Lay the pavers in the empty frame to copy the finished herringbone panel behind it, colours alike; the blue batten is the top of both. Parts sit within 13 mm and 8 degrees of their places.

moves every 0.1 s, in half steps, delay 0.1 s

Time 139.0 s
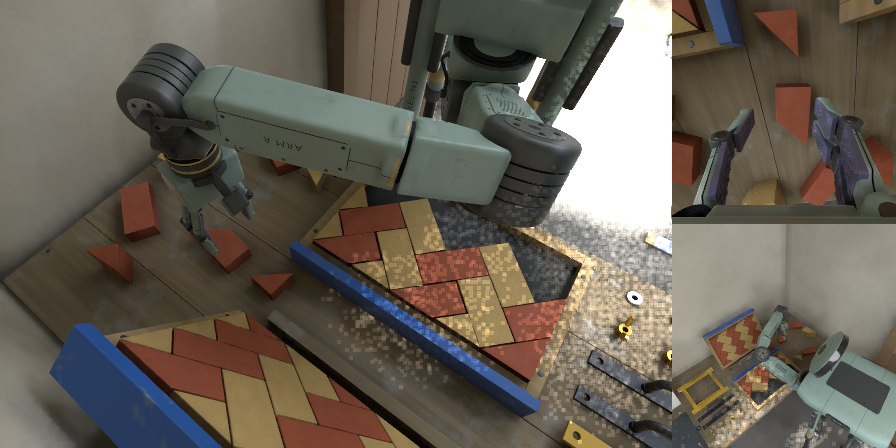C558 R454628333501600500427501431064e543580317

R485506498
R496502499
hold
hold
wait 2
R500510500
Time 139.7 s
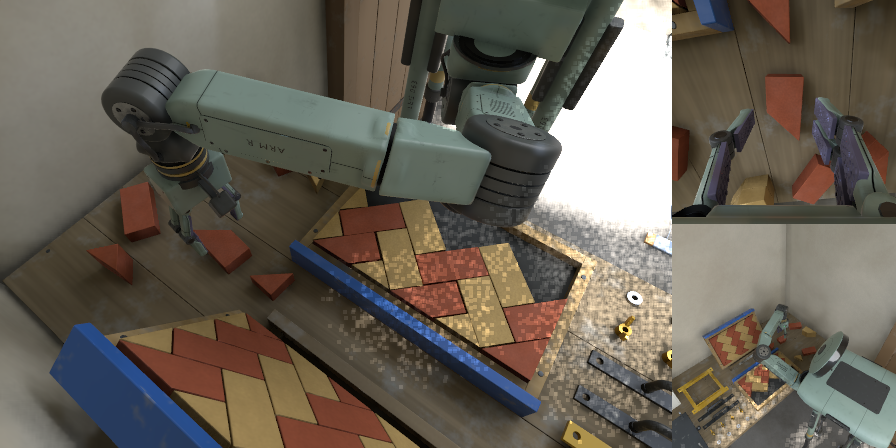C558 R451629334500600500428500430064e539580318

R500522500
R499532498
R499538498
R500538500
R500532500
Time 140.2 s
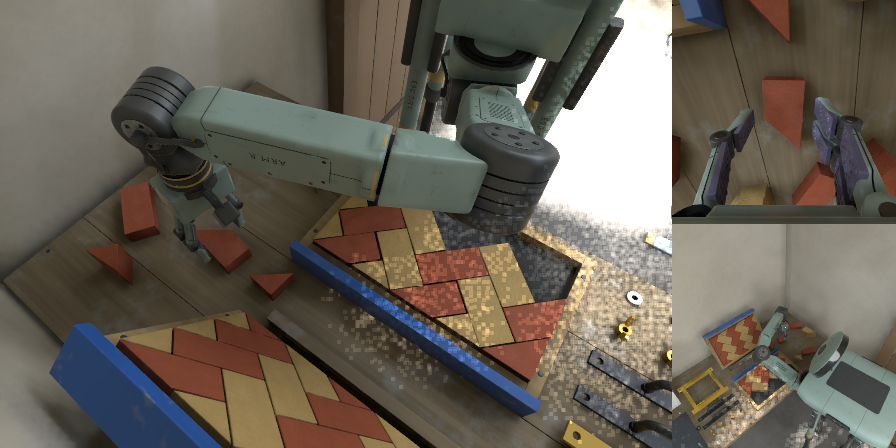C558 R451636333500600500428500430064e539584316

R500522500
R500514500
hold
hold
hold
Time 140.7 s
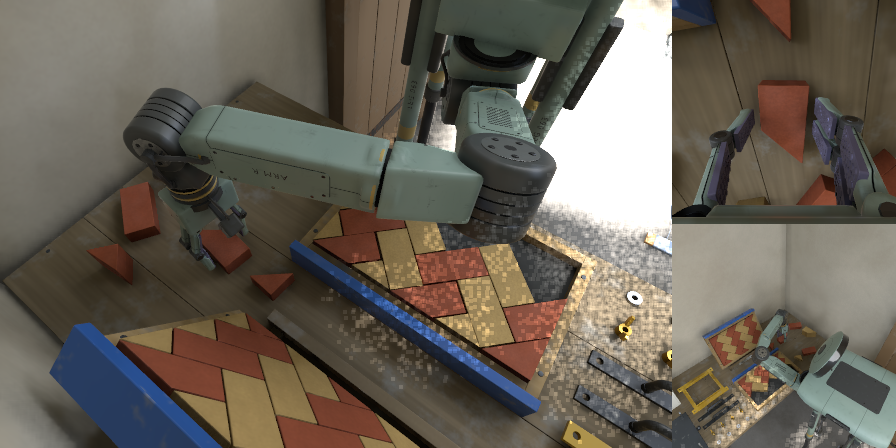C558 R451641333500600500428500430064e539585316

R501500502500502500477
hold
R500500500500500500500
hold
hold
hold
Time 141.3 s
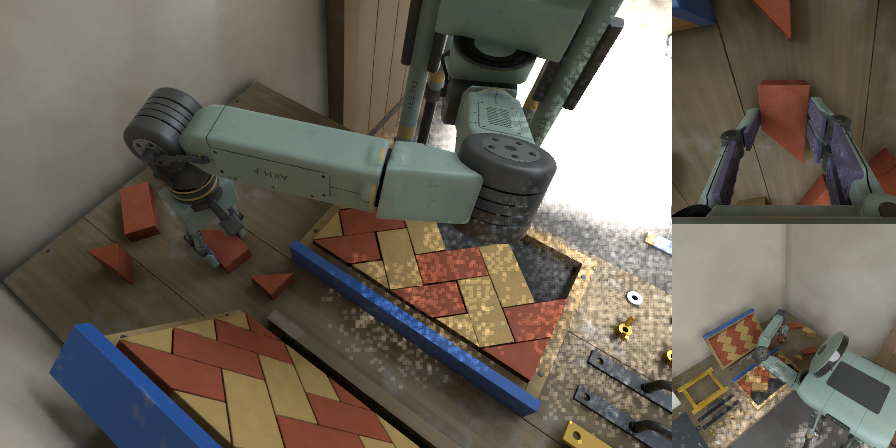C558 R451641334500600500428500431050e539585316

R500494500
R500482500
R502462499
R506442498500502500500
R518432497500510500500e514480506
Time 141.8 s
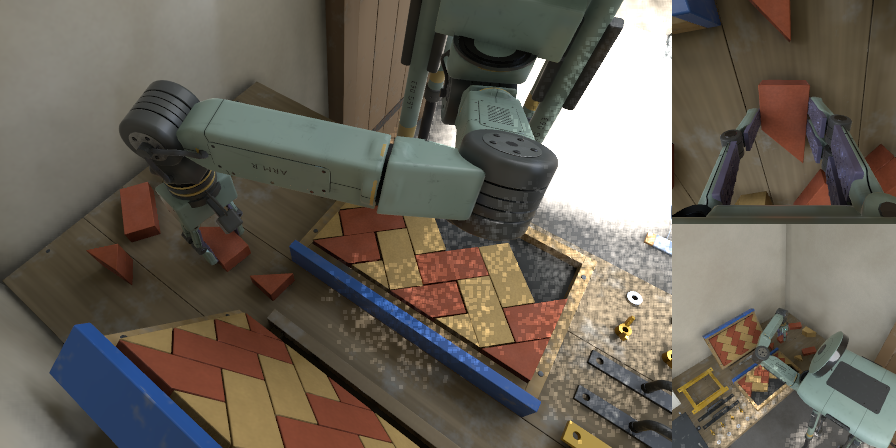C558 R451635333500600500428500431050e540582317

R538434495500520500500
R565450488498532501500
R591472484500544500500
R611488481500554500500
R623498479502560499500e611538479
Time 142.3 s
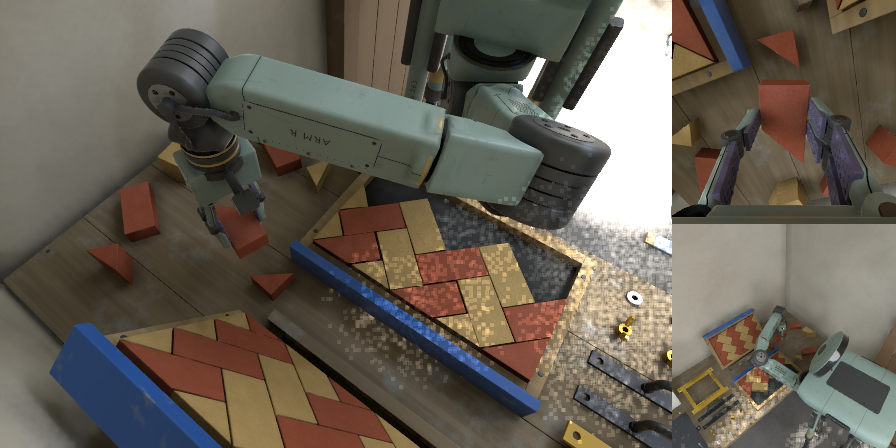C558 R467623331499600500411499454050e558581315

R628500480501564498500e612550482
R630500479499564498500e613550493
R631500478499564498500e624526514
R631500478499564498500e635506536
R631498478499566498500e635500553
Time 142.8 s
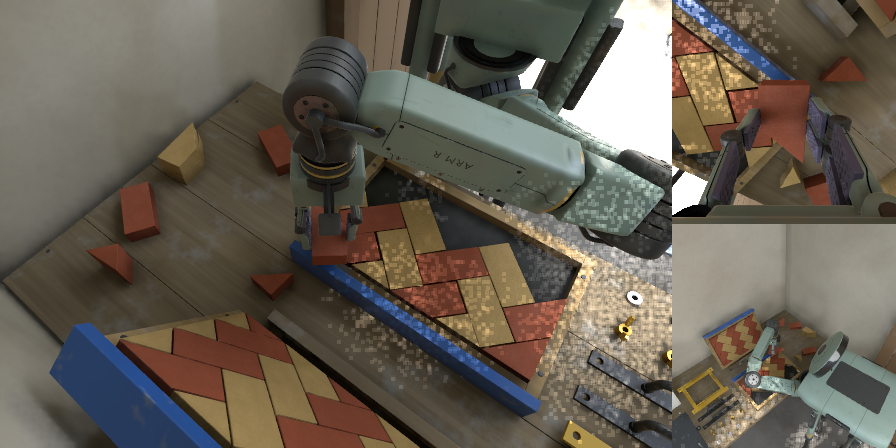C558 R498623326499600499400499504050e584590314

R627500478501564498500e625506560
R627500478501564498500e622496578
R628500480500564500500e618496591
R628498480500564500500e607502597
R629500477499564498500e595500605
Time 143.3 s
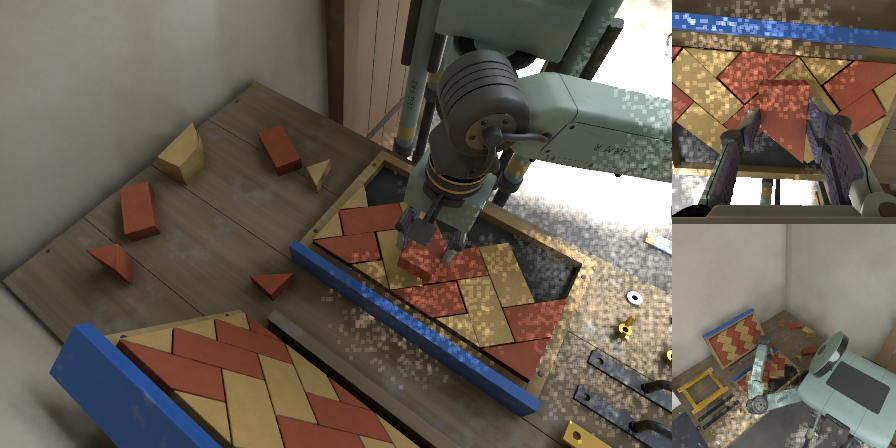C558 R536623320499600500424500565050e624591338

R627502478499562498500e581492613
R628504480499564498500e570488619
R616508481500558500500e552498601
R599518482499548498500e537506581
R578522487499538498500e524508558
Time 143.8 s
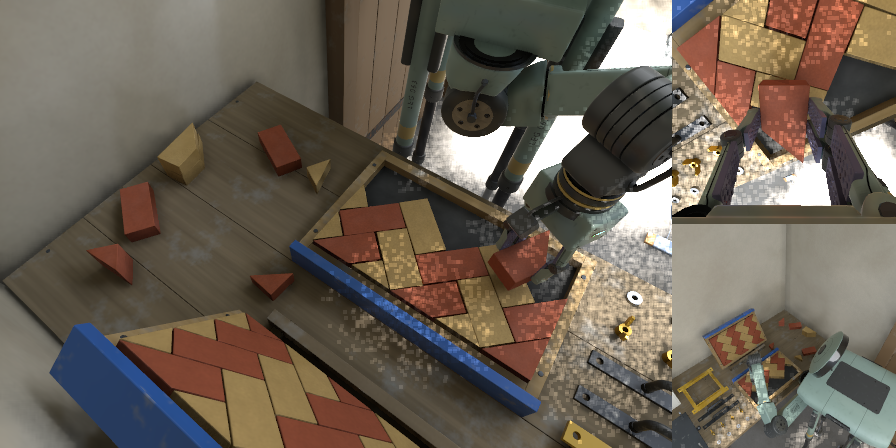C558 R566624315499600500466500594050e639590361

R551516490499526498500e513496544
R527508494500514500500e504488528
Re500490513
R502500499
hold
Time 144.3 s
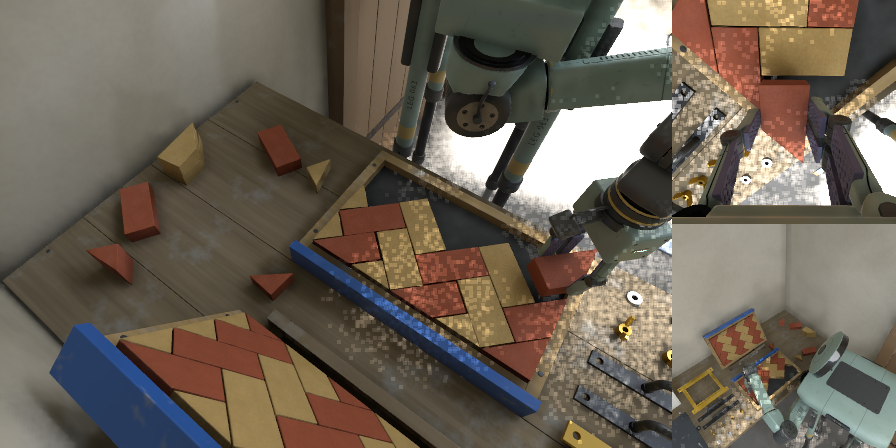C558 R578627313500600500486500599050e643590372

hold
R500502500
R500506500
R500508500
R500510500
R499510498
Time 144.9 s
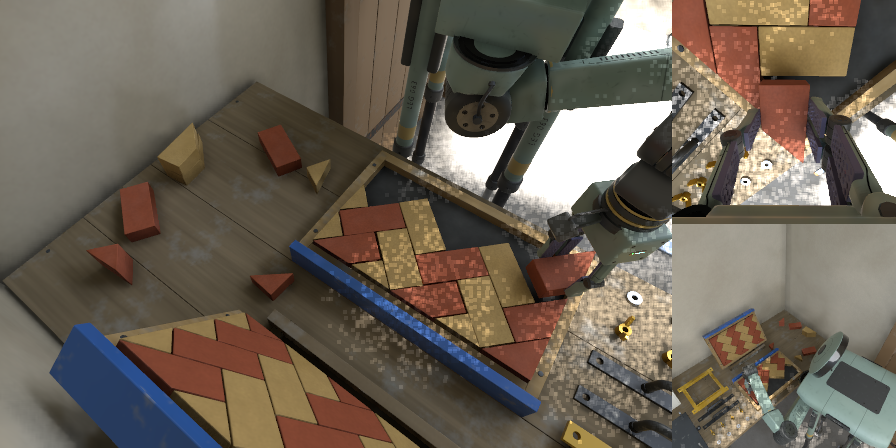C558 R578629313500600500486500599050e643591372

R499510498
R500510500
R498508501
R496504501
R498506499
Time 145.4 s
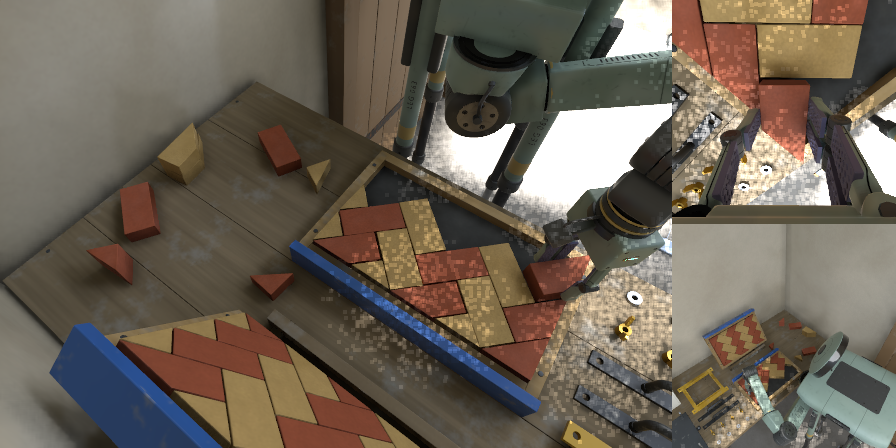C558 R578632312500600500486500599050e644592372

R500508500
R500510500
R500510500
R500510500
R500508500
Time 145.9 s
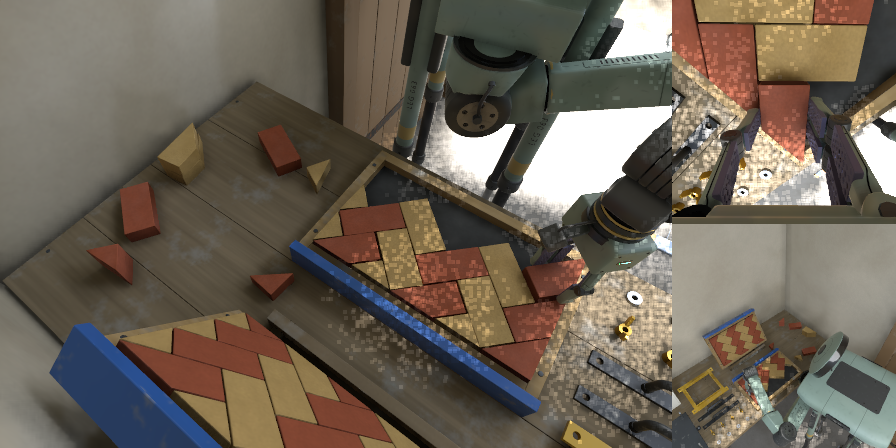C558 R578635312500600500486500599050e644593371

R500504500
hold
hold
R500500500500502500514
hold
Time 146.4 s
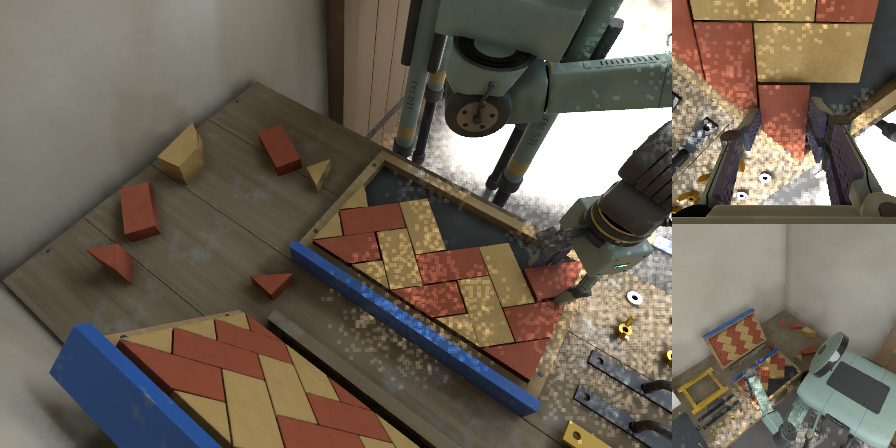C558 R578636312500600500486500599050e644594371

hold
hold
hold
R500492500
R498482501
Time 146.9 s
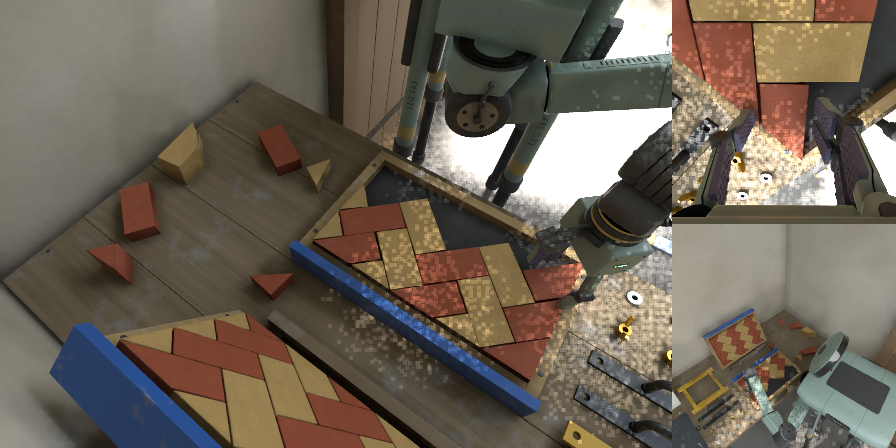C558 R578636312500600500487500599064e644594371

R494468506500502500500
R485456511500504500500
R466462525500512500500
R445478540500518500500
R424492553500524500500
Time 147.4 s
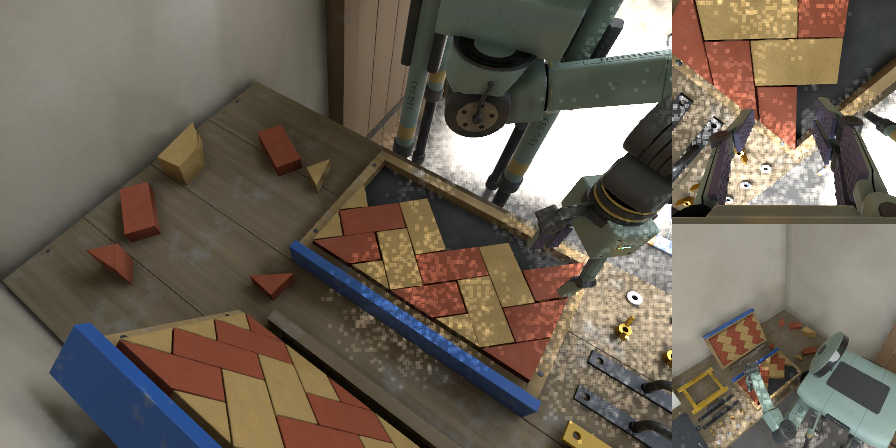C558 R572627316500600500493500600064e642589369

R407498564500532500500e474472462
R400500570502534499500e465470448
R401500572502534499500e458494419
R398500571501534502500e447494410
R398502571501534502500e432492402
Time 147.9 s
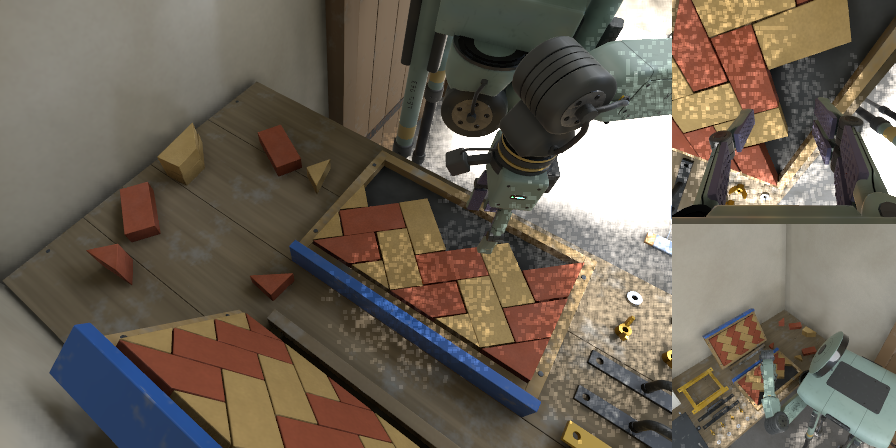C558 R547626334501600500522500597064e631584352

R396500576502536501500e413482399
R397500573502534501500e396486398
R395500574502534501500e370494391
R396502572502534501500e360496405
R398502571501534502500e357480435
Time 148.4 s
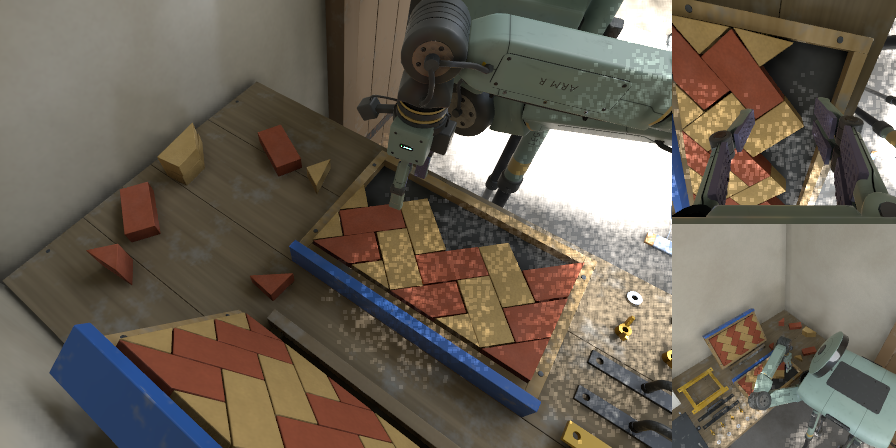C558 R522626352501600500549500587064e608580330

R398500571501534502500e348486446
R400498568501534502500e333514447
R398500571502534501500e314538452
R396502572502534501500e325524483
R396502572501534502500e339516508
